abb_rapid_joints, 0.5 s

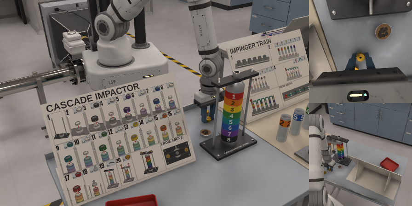R joints -41 45 120 0 14 28, 396 288 16, 1 0 -100, 22 -98 0, 28. Torso joints 542. Base. Camera 1304 -193 683, -83 24 -51, 30 95 -3
MoveAbsJ [-40.6,45.1,120.3,-0.1,14.1,27.9], vmax, fine, tool0;
g_MoveTo 27.5;
Set_torso [542.5];
Set_base [0.0,0.0,0.0];

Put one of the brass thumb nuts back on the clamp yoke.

MoveAbsJ [-40.5,42.9,120.9,-0.1,15.7,27.3], vmax, fine, tool0;
g_MoveTo 0.0;
Set_base [-0.1,0.0,0.0];
